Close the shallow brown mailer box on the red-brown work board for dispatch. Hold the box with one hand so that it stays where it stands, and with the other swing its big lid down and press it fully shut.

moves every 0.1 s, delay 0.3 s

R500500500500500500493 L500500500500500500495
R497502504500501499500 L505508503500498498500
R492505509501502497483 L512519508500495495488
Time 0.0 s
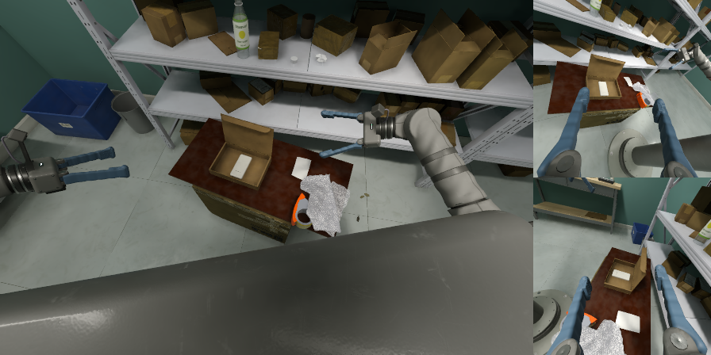C562 R543636364412542522507466594124e620615268 L398624329571546554570468436124e357587211

R486509516501503496500 L521532513501491491500
R481512520502504494490 L526541517501488488487
R479514523502505494500 L530547519502485486500
R478514524502505493490 L531550521502484486493
R479515525502505493500e480510517 L531551521502482486500
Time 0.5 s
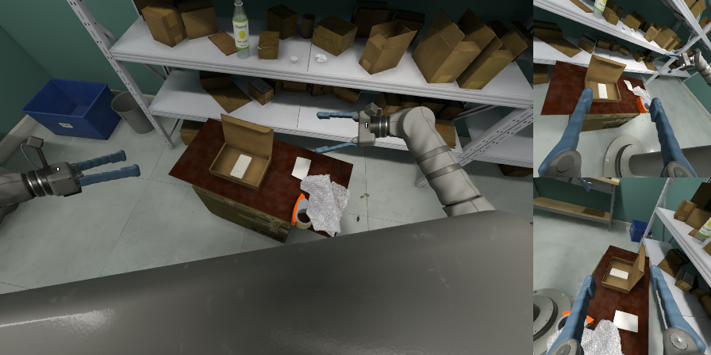C562 R540638367414545524508465593102e618616270 L402631332570541559571464440107e360593211

R479515525502505492490e479510517 L530551521501481487493
R479515525502506492500 L529551521501480487500
R480515525502506492490 L528550522501479488493
R480515524502506492500 L528550522500478489500
R480515525502506492490 L527550521499477489494
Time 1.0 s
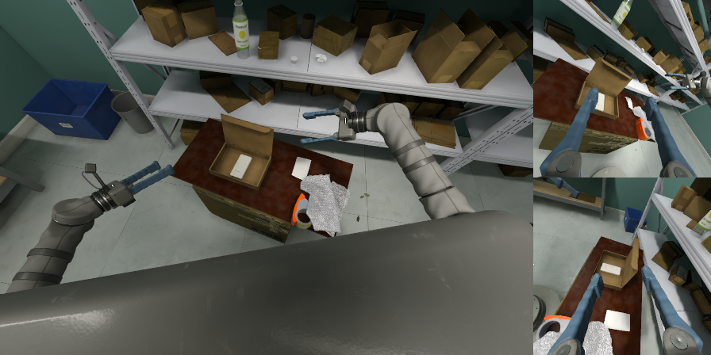C562 R531645378421553531511461592077e610619278 L415653342560525576575449457092e380617211

R480515525501506491500 L526550521497475490500
R481516525501505491490 L524551521495474490493
R482516525501505491500 L523550521492473491500
R482516525500505491490 L521550521489473492493
R483515524500506492500 L519545519486476493500
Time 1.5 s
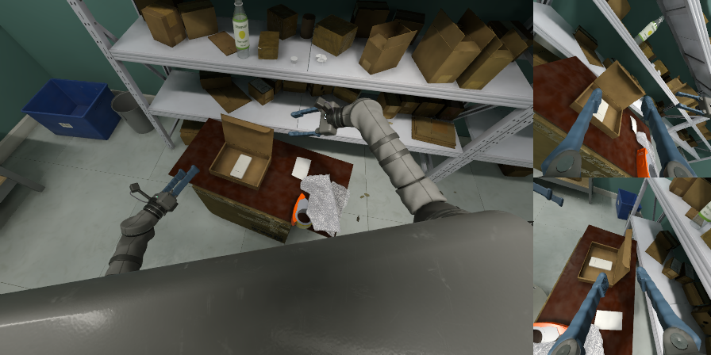C562 R522652388431561539513458590052e601622286 L427674351535517592575436483074e411635212

R486513521500505492500 L516537517486480494500
R487513518500505493490 L512531514486482495493
R488512518500504493500 L508531511484484495500
R488514519499504493500 L506534508481485494500
R488514521499505493490 L506535508477487492494
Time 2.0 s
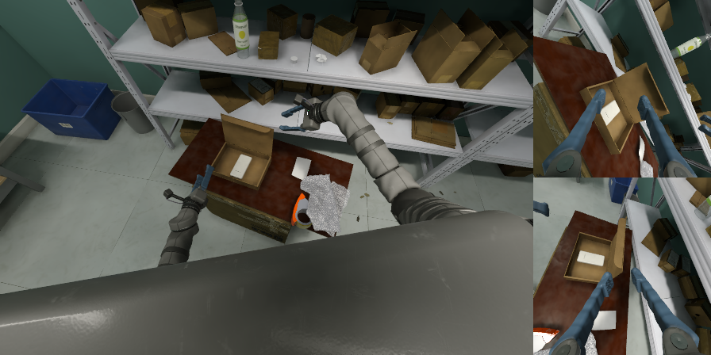C562 R515658398442569543514456589031e589623294 L435693360504530595566428520060e433641220

R488517522499506492500 L508534509474488490500
R487519523498506491492 L508532510472490488493
R487521524498506490500 L509531510471492485500
R488522522498507490494 L508527509472494483496
R490520518498506491500 L506522508475496483500
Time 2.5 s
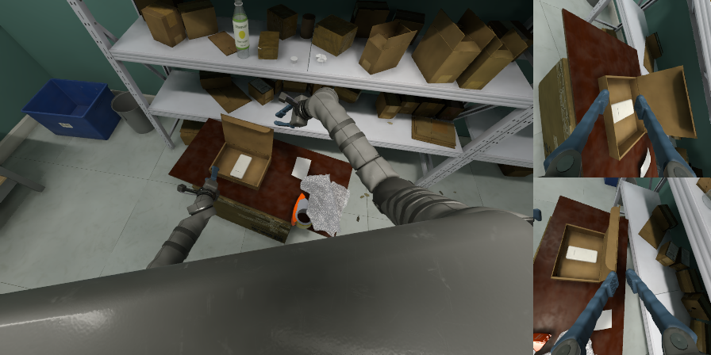C562 R509665407452575546516456588011e579622302 L438706365490557582551432553047e422639235

R493516514499505493500 L505515506480497486500
R496510508500503495500 L503508504488498491500
R499505504 L503503501494499495500
R500502501500501499500 L501501500
hold
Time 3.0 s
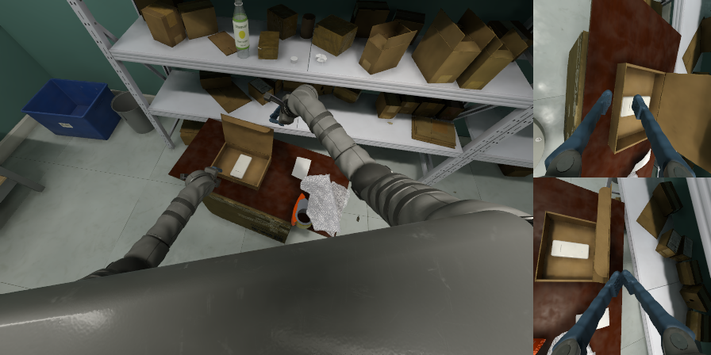C562 R505673415466581547517456588000e565618310 L441717368499583556532447578041e419635255

R500500500
hold
R497502503 L500507505
R493506508 L500518512
R491511511 L500529520
R491516512 L499534524500501500490
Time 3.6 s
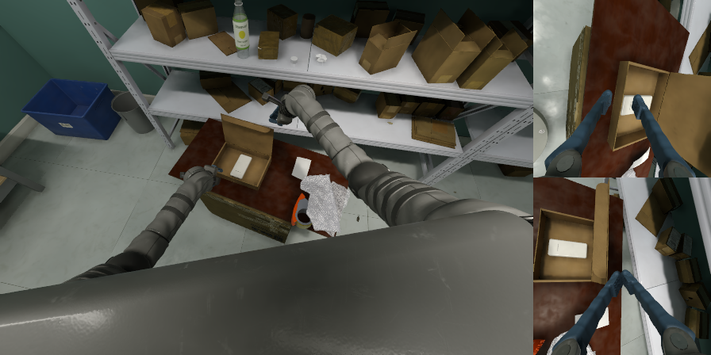C562 R505674416468582547518456588000e563618311 L441717369502584554530449580041e418634258

R492521510 L499532523
R494522508 L499526519500500500468
R496522506 L498517512
R497519505
R498513503
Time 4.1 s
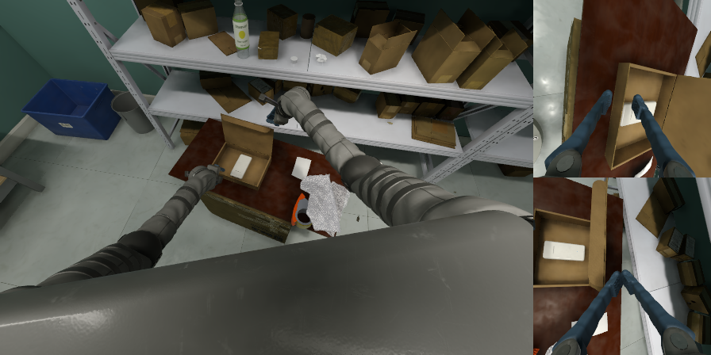C562 R502679420468582547518456588000e557614314 L441728376502584554531448580034e425629272

R498507501
R500502501
hold
hold
R495499488 L500501500
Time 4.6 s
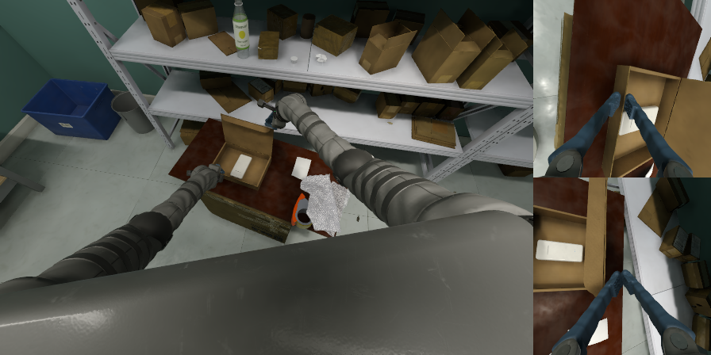C562 R500686422468582547518456588000e552612316 L441732380502584554530448580008e430625280

R490499475 L500502500
R482502459
R477506450
R472512445
R472518445e502527461
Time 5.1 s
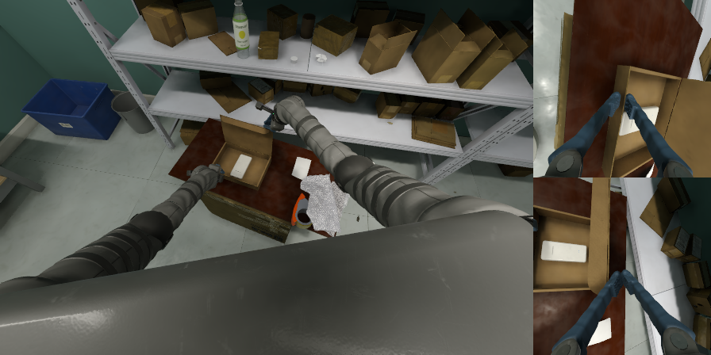C562 R498686417468582548518456588000e554615314 L441733380502584554531448580008e431625280

R472525447e498523464
R474530450e496519467
R478530458
R483528468 L500500499500500500513
R489518481
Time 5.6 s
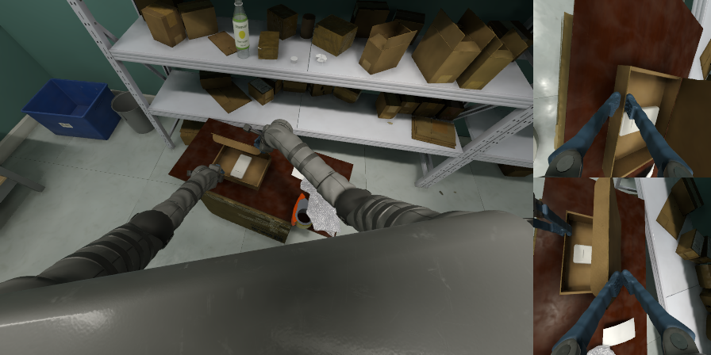C562 R487693394468582548518456588000e556628297 L441733380502584553531449580008e431625281

hold
hold
R500501500
hold
L500499500
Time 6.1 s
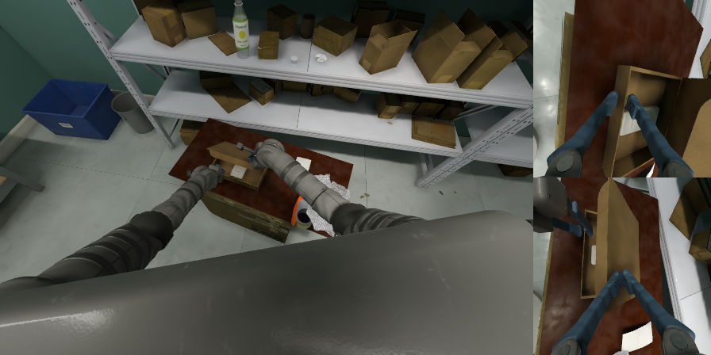C562 R481702384468582548518456588000e553632289 L441733379502584553530449580021e431625280

R500500500 L500490494
R500501499 L500480487500501500500
R499502498 L494482483
R499504497 L486494483
R498505496 L482508488500500500500
R497507495 L482517494
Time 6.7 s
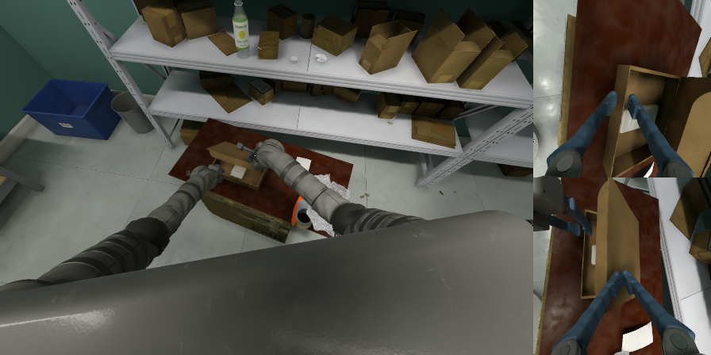C562 R481702383468582547518456588000e553632289 L441730378502585553531449580021e427628275

R496509494 L488518501
R495513492e489504490 L493513507
R493520489e485504488 L498507509
R490530484e484503489 L500503507
R490536483
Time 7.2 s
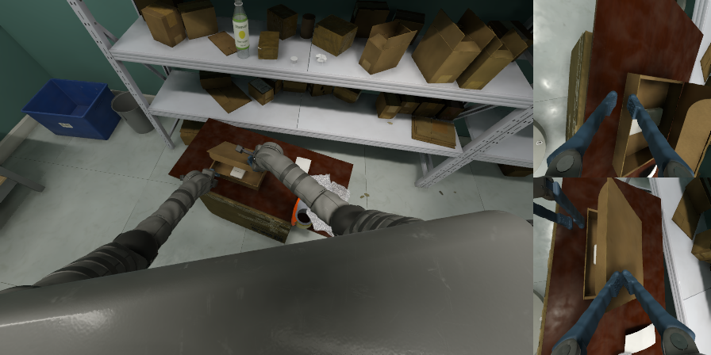C562 R480704382468582547518456588000e553633287 L435733373502585553531449580021e422629271

R490538485 L501501503
R492535489
R493531492 L501500503
R495524495
R496519496 L501500502
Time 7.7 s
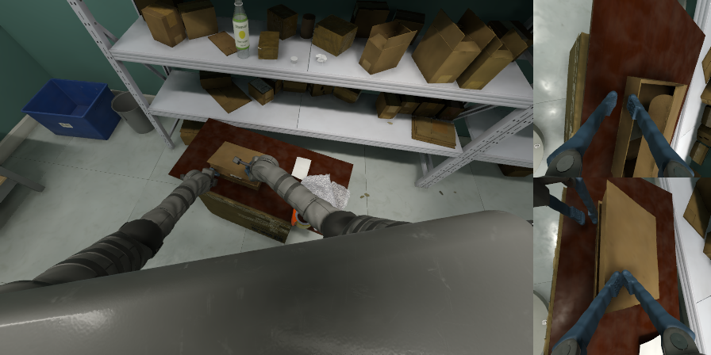C562 R476717376468582547518456588000e546634284 L434734376502585553531449580021e425627276

R499513498
hold
hold
hold
R500502500
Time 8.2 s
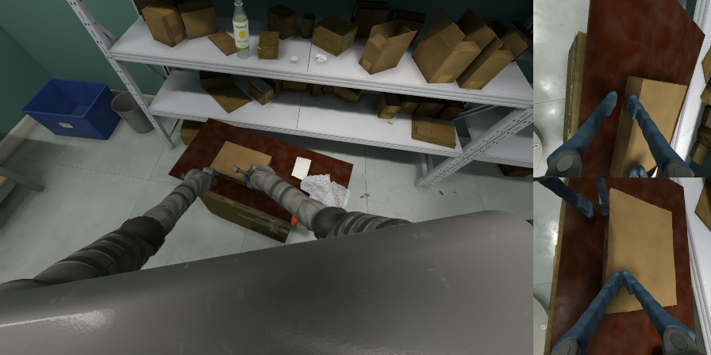C562 R474727374468582548518456588000e540632286 L434734376502585553531449580021e426626277

hold
hold
R499504501
hold
hold
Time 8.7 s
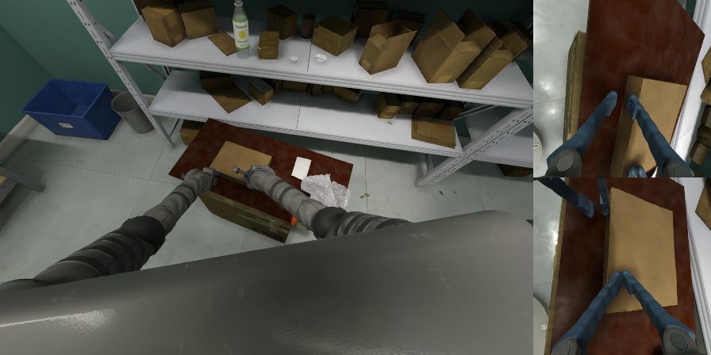C562 R474727373468582548518456588000e540632286 L435734377502585553531449580021e426626278

hold
hold
hold
R500490499 L495494491
R501476497500500500540e516509486 L490485482500500500540
R502459489500500500540e520515471 L483471475500500500540
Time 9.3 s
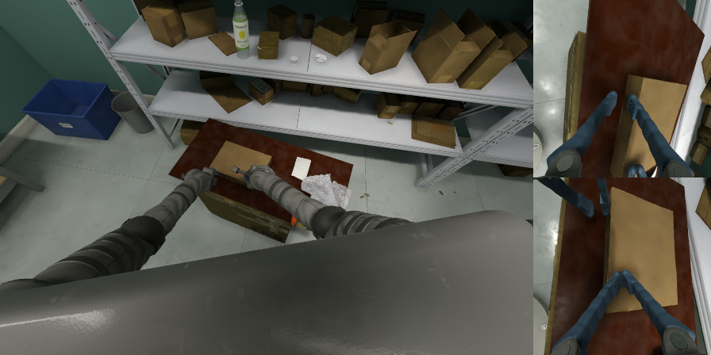C562 R474727374468582547518456588000e540631286 L435734377502585553531449580021e426626278

R505448482500500500540e518517458 L480458476500500500540
R509445474500500500540 L478449480500500500540
R512447469500500500540 L478446485500500500540e463500464
R512456470501500500540e508510454 L481452491500500500540
R509467474500500500540e499507459 L486463494500500500540
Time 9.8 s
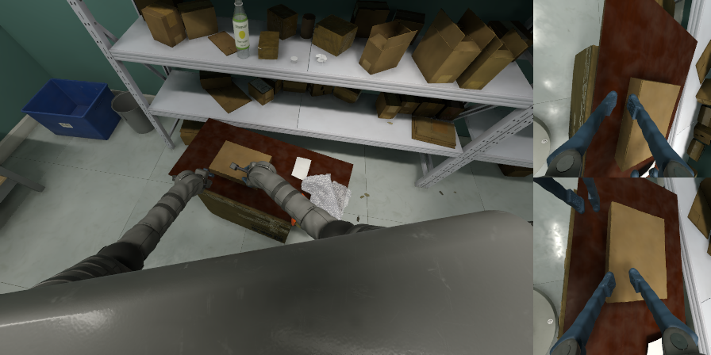C562 R475714369468582547518456588042e545636278 L429724369502585553531449580023e414631263

R506481484500500500540e494503472 L491478497500501500540
Re495501486 L496490499500501500540
L499497500500500500540
L500499501500500500531
hold
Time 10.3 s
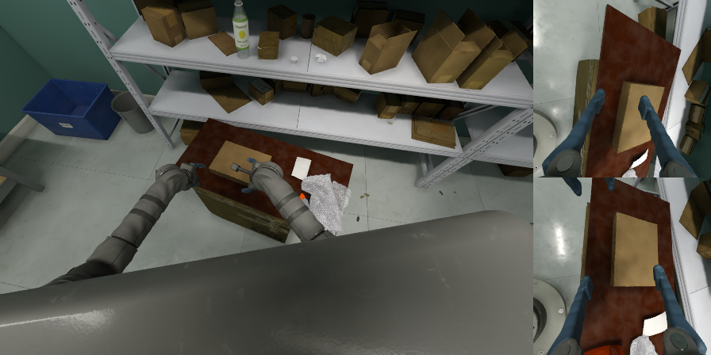C562 R479698359467582547518456588124e548640260 L422707365502585553532449580079e402630252

hold
hold
hold
hold
hold
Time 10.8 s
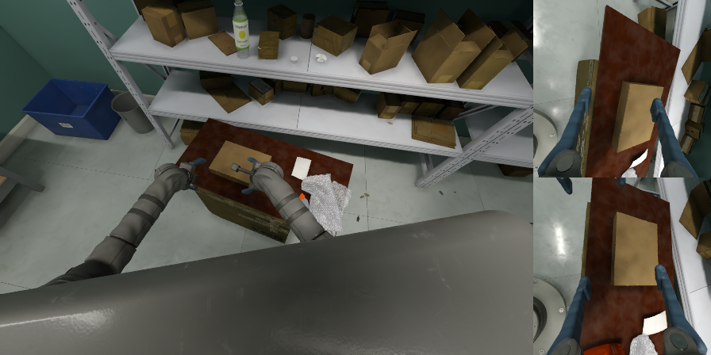C562 R479698359468582547518456588124e547640259 L422707365502585553532449580123e402630252

hold
R500498499
hold
hold
hold
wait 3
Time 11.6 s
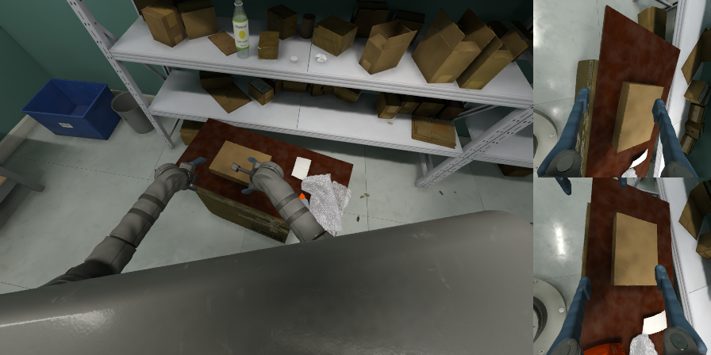C562 R479698358468582547518456588124e547640259 L422707365502585553532449580123e402630252

hold
hold
hold
hold
hold
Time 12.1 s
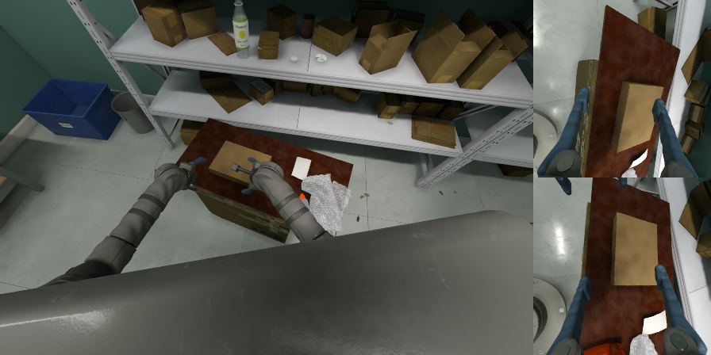C562 R479698358468582547518456588124e547640259 L422707365502585553532449580123e402630252

done
